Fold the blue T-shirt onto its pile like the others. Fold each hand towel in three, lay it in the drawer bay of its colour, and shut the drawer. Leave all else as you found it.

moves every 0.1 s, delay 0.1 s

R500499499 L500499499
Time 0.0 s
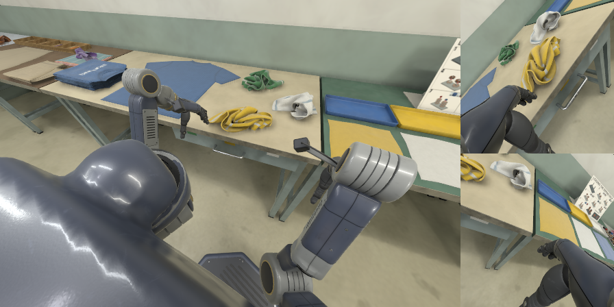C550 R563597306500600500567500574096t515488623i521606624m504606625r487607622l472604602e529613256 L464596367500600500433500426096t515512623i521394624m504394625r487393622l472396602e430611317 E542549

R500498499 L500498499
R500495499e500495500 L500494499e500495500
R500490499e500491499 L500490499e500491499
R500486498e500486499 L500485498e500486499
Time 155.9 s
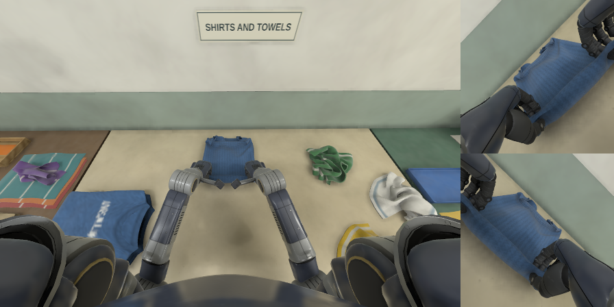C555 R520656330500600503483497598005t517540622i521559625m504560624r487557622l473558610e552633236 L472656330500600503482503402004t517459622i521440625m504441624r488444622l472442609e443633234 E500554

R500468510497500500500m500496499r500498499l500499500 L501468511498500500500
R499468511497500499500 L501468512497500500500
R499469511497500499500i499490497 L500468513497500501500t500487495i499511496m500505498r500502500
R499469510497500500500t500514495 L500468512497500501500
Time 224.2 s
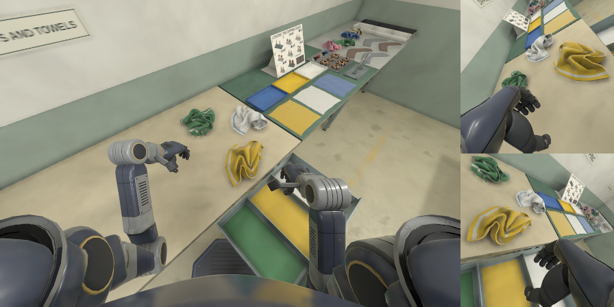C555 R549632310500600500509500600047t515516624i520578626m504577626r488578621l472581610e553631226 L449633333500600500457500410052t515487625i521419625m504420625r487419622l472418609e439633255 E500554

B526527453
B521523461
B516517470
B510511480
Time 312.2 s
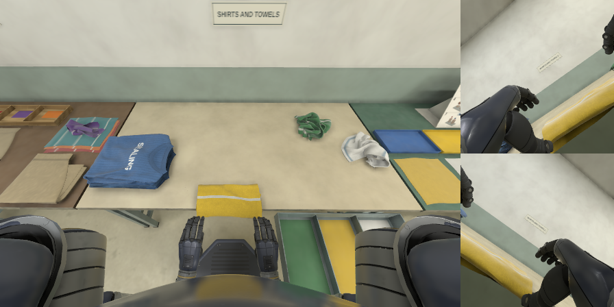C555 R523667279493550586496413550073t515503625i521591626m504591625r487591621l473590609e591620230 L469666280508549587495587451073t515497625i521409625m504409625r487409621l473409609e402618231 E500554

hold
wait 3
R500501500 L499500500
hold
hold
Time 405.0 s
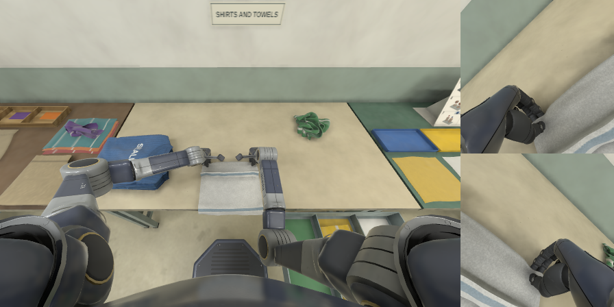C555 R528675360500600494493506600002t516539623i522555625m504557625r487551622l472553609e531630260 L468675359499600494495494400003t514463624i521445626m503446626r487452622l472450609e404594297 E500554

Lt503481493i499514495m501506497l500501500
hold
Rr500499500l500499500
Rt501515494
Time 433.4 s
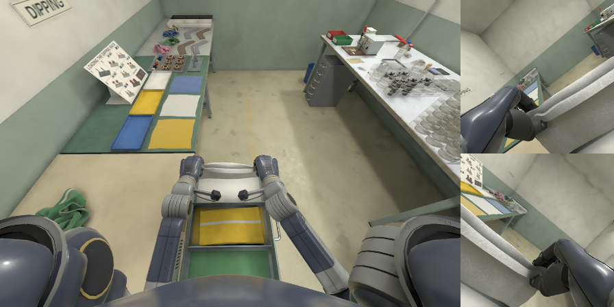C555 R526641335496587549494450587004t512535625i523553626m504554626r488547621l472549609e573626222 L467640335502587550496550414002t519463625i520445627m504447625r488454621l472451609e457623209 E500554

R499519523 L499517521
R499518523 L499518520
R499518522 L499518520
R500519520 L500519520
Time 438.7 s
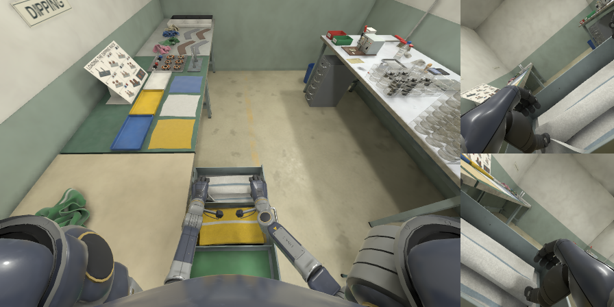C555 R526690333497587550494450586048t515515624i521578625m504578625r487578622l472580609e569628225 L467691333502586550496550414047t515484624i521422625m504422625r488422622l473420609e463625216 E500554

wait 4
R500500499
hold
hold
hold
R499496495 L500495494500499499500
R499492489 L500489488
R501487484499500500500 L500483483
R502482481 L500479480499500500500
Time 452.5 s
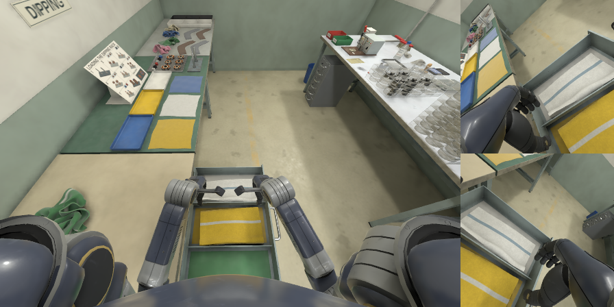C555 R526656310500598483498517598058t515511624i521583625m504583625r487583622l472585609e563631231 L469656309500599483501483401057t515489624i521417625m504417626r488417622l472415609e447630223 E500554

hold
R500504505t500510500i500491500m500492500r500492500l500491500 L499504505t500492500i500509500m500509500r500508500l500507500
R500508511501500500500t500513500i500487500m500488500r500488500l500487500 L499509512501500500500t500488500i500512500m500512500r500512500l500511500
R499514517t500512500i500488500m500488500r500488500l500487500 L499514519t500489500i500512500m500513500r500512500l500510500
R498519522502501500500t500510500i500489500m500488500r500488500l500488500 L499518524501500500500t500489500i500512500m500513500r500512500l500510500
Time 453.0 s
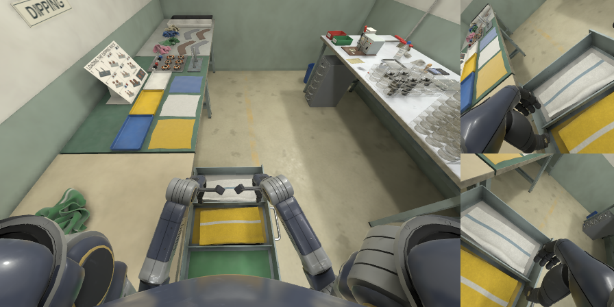C555 R526658312500599483498517599042t515518625i521575625m504576625r487576622l472576609e561632232 L468658312500599483501483401043t515483625i521424625m504425626r488424622l472422610e447631225 E500554

R499522523t500507500m500493500r500495500l500496500 L500520525502500500500t500490500i500507500m500506500r500505500l500510500
R500524521502500500500t500504499i499498500m500499500r500495500l500497500 L501522522t500496500i500506500m500505500r500506500l500504500
R500525519502500500500t500502500i500498500m500497500r500497500l500498500 L500524519502500500500t500496500l500504500
R500526517503500500500t500503500m500498500 L500525516503500500500t500496499i500503499m500503499
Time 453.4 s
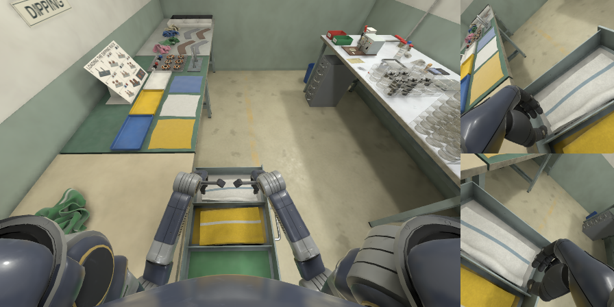C555 R526668322500599485499515599022t515528624i521565625m504566625r487566622l472567609e557633235 L469668322500599484501484401021t515471625i521436625m504436626r488435622l472433610e445633232 E500554

R500527514t501509498i500495499m500497499 L499526514t500498500i500501500m500501500
R500528513502501500500t500501500i500499500m500499500 L499528512502500500500t500499500
R500530511503501500500t500506498i500496499m500497499 L499530509503500500500
R500531509504500500500t499497501i500500501m500499500 L499530507504500500500
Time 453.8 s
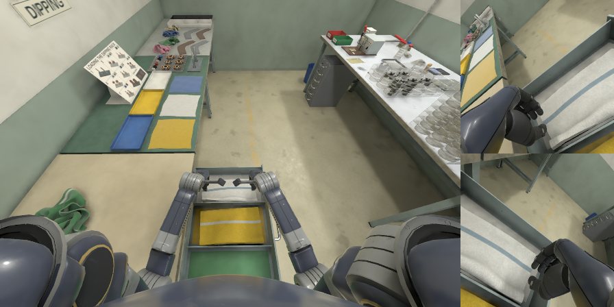C555 R526680330500599487499513599014t516534623i521562625m504563625r487563622l472565609e554633238 L468680329500599487501487401016t515469624i521438625m504438626r488437622l472435610e445633235 E500554

R500532505t500503500i500498500 L500531504
R500531502502500500500t500496501i500502500 L500531501502500500500
R500525501502500500500t500498501i500501500 L500526500
R500518500 L500519499
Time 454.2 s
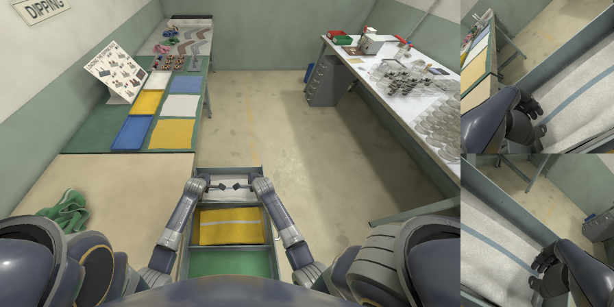C555 R526695333500600491499509600012t515534624i521561625m504562625r487563622l472565609e553633238 L468694332500600491501491400016t515468625i521438626m504438626r488438622l472435610e445633236 E500554

R500509499 L500509499501500500500
R500502499
hold
hold
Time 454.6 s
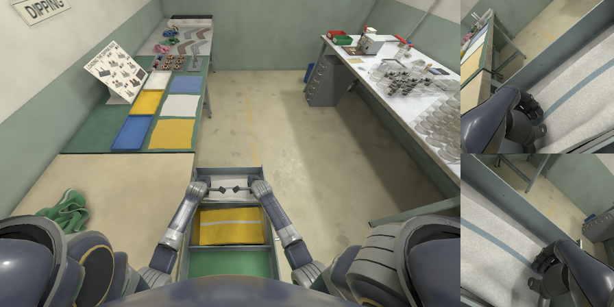C555 R526700333500600492499508600015t515532625i521562625m504562625r487563622l472565609e553633239 L468699332500600491501491400016t515468625i521438626m504438626r488437622l472435610e445633236 E500554

L500500499
R500500499
R500501499 L500501499
hold
hold
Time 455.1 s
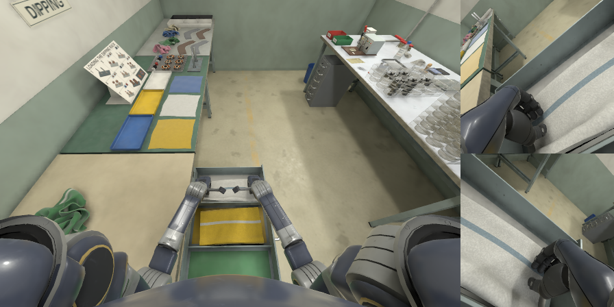C555 R526700333500600492499508600015t515532625i521562625m504562625r487563622l472565609e553633239 L468699332500600492501492400016t515468625i521438626m504438626r488438622l472435610e445633236 E500554

R500501499m500500501 L500501499
Lm500500499
R500500499m501500501
hold
hold
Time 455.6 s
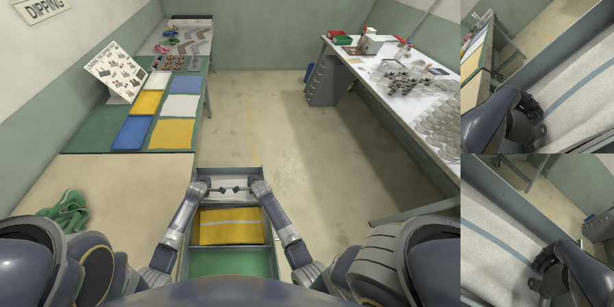C555 R526700333500600492499508600015t515532625i521562625m504562626r487563622l472565609e553633239 L468700332500600492501492400016t515468625i521438626m504438625r488438622l472435610e445633236 E500554

Rm500501500 L500501500
R500500501i499501500 L500501502
R500500502 L500500504i499500500
R500500504 L500500506m500500501
R500501506 L500500509
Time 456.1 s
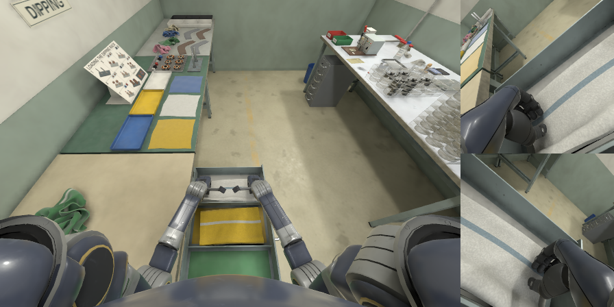C555 R526700334501600492499508600015t515532625i520562625m504562625r487563622l472565609e553633239 L468700333500600492501492400015t515468625i521438625m504438625r488438622l472435610e444633237 E500554

R500501506 L500501510
R500500506i501501500m499502500 L500501510
R500500506i501501501 L500500509
R500501506500500501500t500500499 L500500509i501499500
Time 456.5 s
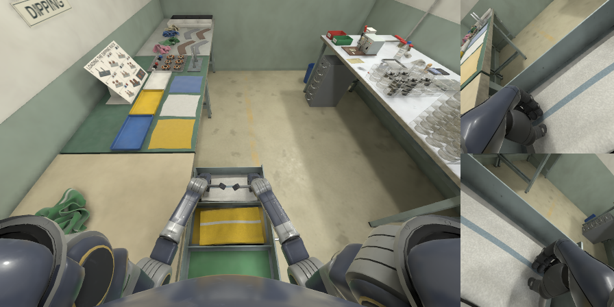C555 R526700336501600492499508600015t515532625i520562625m504562625r487563622l472565609e551634242 L468700337500600492501492400015t515469625i520439625m504439625r488438622l472435610e443634242 E500554

R500501504 L500501508i501498500m500499500
R500500503 L500501505
L500501502m500498501
Rm500501501 Lm500498501
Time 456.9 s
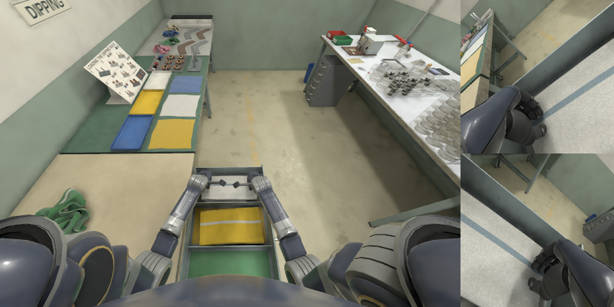C555 R525700339500600491499509600016t515531624i521562626m504562625r487563622l472565609e549634243 L468700341500600492501492400015t515469625i521439625m504439625r488438622l472435610e443634246 E500554

hold
Li500498501
R500499499t500500501m501501501 L499499499
R500492499 L499492500500499499500
R500483500500499499500 L499483500
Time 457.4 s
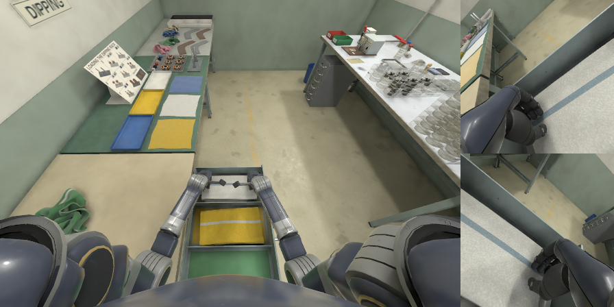C555 R526700339500600491499509600016t515531624i521562626m504562625r487563622l472565609e549634243 L468700341500600492501492400016t515468625i521438625m504438625r488438622l472435610e443634246 E500554

R500472499501499499500 L499471497501500500500
R501463497502500500500 L499463494502500500500i500501500m500501500
R501460493503500500500i500499499m499499499 L500460490503500500500
R500461490503500500500 L501461487503500500500
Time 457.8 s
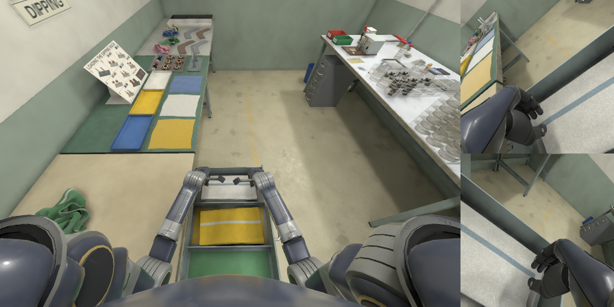C555 R526686338500600494498506600017t515531625i521563626m505563626r487563622l472565609e551634241 L468686339501600494502494400016t515468625i521437626m504437626r488438622l472435610e443634242 E500554

R499463488502500500500 L500463485503500500500
R498463487502500500500 L500464484503500500500
R499464486503500500500 L500464482502500500500
R500465485503499500500 L500464481502500500500
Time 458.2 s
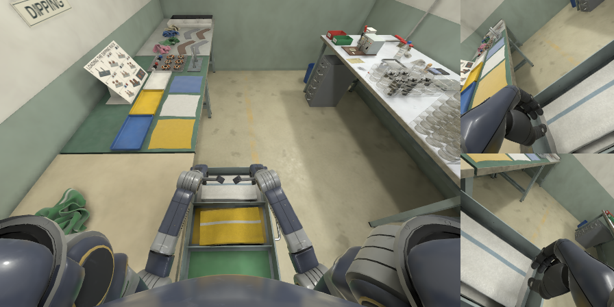C555 R525670333500600498498502600016t515531625i521562625m504562625r487563622l472565609e555633237 L468670333501600499502499400016t515468625i521438626m504438626r488438622l472435610e445633235 E500554

R501465483503499500500 L501465480503501500500
R502465481503499500500 L501465478503501501500
R502466479503499500500 L499466477503501501500
R503467477503499500500 L497468476503502500500
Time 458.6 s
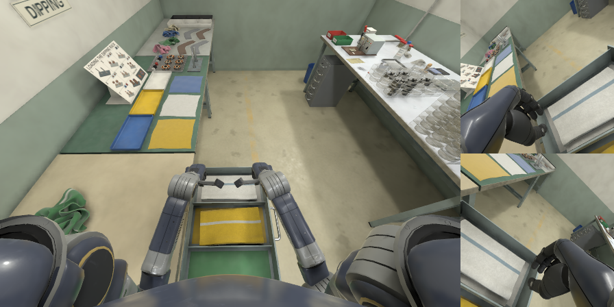C555 R526654326500600504497496600016t515531625i521562625m504562625r487563622l472565609e559632233 L468654324500600504501504400016t515468625i521438626m504438626r488438622l472435610e446632227 E500554

R504468476502498500500 L496470475502502500500
R503471475502498500500 L495472476502501500500
R502477478502499500500 L496478480502501500500
R502484483 L497484485
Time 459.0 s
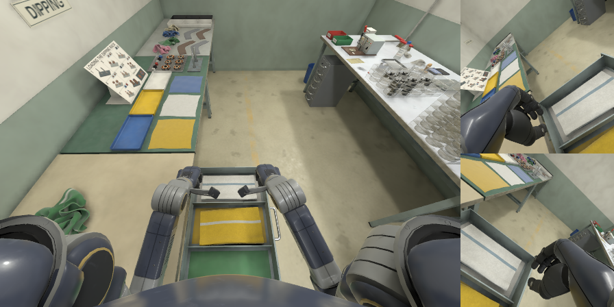C555 R527641316500600508495492600016t515531625i521562625m504562625r487563622l472565609e564630228 L466641314500600508498508400016t515468625i521438626m504438626r488438622l472435610e447629219 E500554

R501492491 L498491492501500500500
R500497498500500500500
L500500500
R500500500
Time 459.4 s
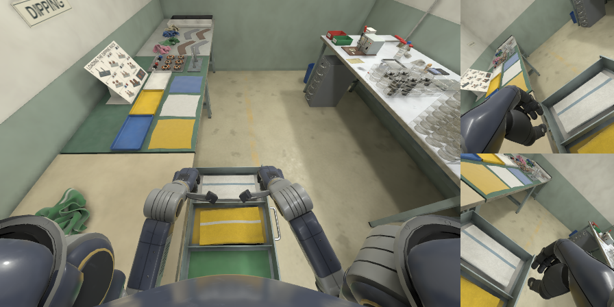C555 R528637312500600509495491599016t515531625i521562625m504562625r487563622l472565609e566630226 L465638312500600509498509400016t515468625i521438626m504438626r488438622l472435610e447627215 E500554

hold
hold
B500501502
B499503510
B498507521
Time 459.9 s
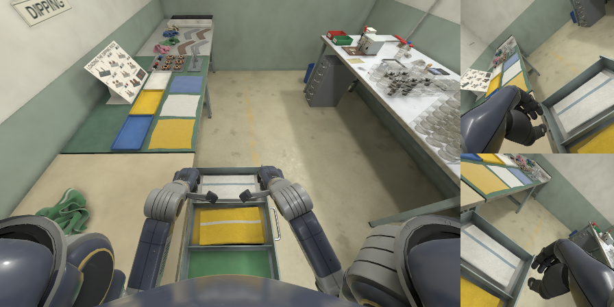C555 R528637313500600508495492599016t515531625i521562625m504562625r487563622l472565609e565630226 L465638312500600509498509400016t515468625i521438626m504438626r488438622l472435610e446627215 E500554

B497511531
B496515541
B496518550
B495521558
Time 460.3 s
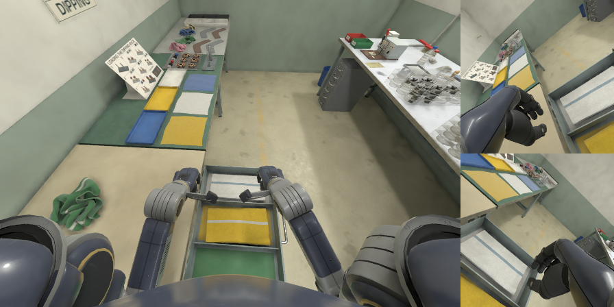C555 R528638312500600508495492600016t515531625i521562625m504562625r487563622l472565609e565630226 L465638311500600509498509400016t515468625i521438626m504438626r488438622l472435610e446627215 E500554

B494523564
B493524570
B492526574
B492527576
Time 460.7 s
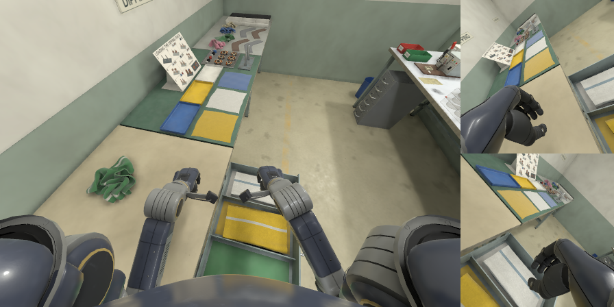C555 R528638312500600508495492600016t515531625i521562625m504562625r487563622l472565609e565630226 L465638311500600509498509400016t515468625i521438626m504438626r488438622l472435610e446627215 E500554

B492527577
B492527577
B492526575
B493524570
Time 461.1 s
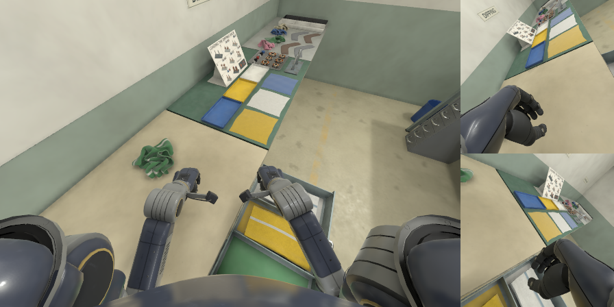C555 R528637312500600508495492600016t515531625i521562625m504562625r487563622l472565609e566630226 L465638311500600509498509400016t515468625i521438626m504438626r488438622l472435610e447627215 E500554

B494523565
B494521559
B495518551
B496515542
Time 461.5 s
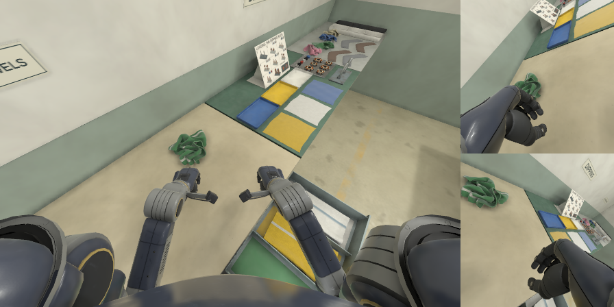C555 R528637312500600508495492600016t515531625i521562625m504562625r487563622l472565609e566630226 L466638312501600509498509400016t515468625i521438626m504438626r488438622l472435610e447627215 E500554

B497512533
B498508523
B499504512
hold
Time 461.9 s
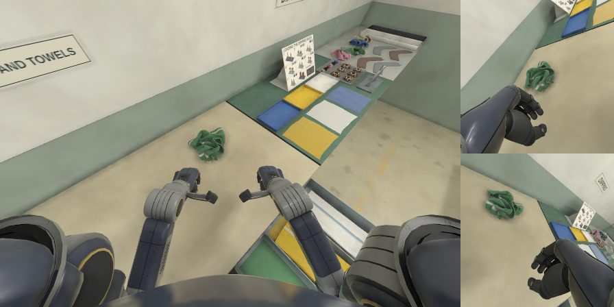C555 R528637313500600508495492600016t515531625i521562625m504562625r487563622l472565609e566630227 L466638312501600509498509400016t515468625i521438626m504438626r488438622l472435610e447627215 E500554

hold
hold
hold
hold
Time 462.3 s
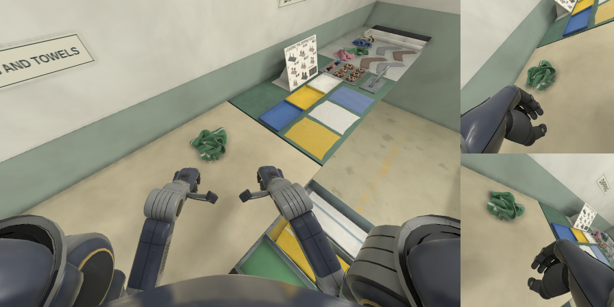C555 R528637313500600508495492600016t515531625i521562625m504562625r487563622l472565609e565630226 L465638312500600509498509400016t515468625i521438626m504438626r488438622l472435610e446627215 E500554

R494501507500502500500t500496499i500504500m500504500r500504500l500504500 L492498500500500498500t500504500i500497500m500497500r500496500l500497500
R488503515499505500500t500491499i500509500m500509500r500508500l500509500 L485496502499500495500t500512500i500488500m500488500r500490500l501490500
R481506524498508500500t500492500 L476494503497500492500t500515500i500485500m500486500r500485500l500488500
R476508532497510500500 L469493504497500490500m500489500r500489500l500489499
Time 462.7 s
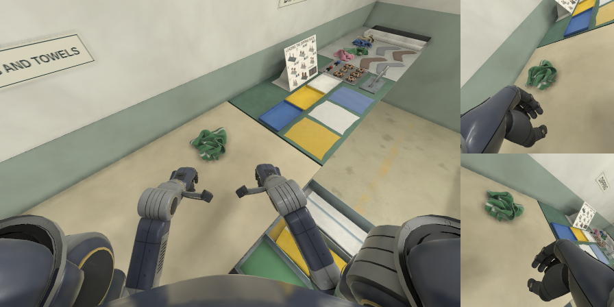C555 R525638316500600508498492600024t515528624i521566625m504566625r487567622l472569609e562631231 L462637312504600508499508400025t515473625i521433626m504433626r488433622l472431610e448628216 E500554

R473508534497510500500 L468493504497500489500
R472507533498510501500r500501500 L470494504497500488500
R473508532498511501500 L472494505497500488500
R474509532498511500500 L474495506497500489500
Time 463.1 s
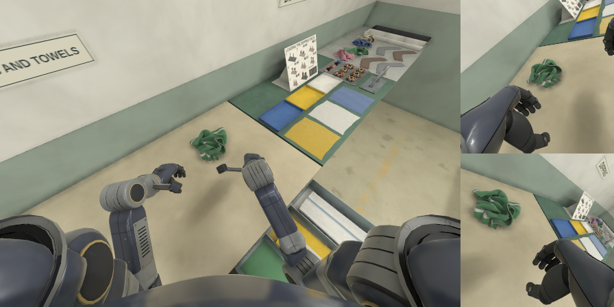C555 R514642330500600503514497599033t515523625i521571625m504571625r487571622l472574609e547634247 L450634314520598504500504400047t515484625i521422626m504423626r488422622l472420609e452631226 E500554

R473510531499509500500 L475497507498501489500
R473510530499508501500 L476499507499501488500
R472510528500508500500 L476501508499500487500
R471510527501507500500 L475501511499499487500
